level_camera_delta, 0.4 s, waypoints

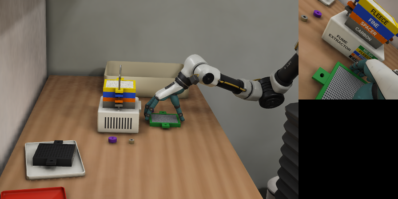R 84 606 1713, -1 100 -4, -100 -1 -5, 96, tips 15 -19 120, 21 112 121, 5 110 124, -12 109 120, -28 100 105. Base. Camera 623, 1 30 95, 100 -5 0

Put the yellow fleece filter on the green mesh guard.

R490414497500500500500t497493495i500507496m499509495r500510494l500515489 B500500500
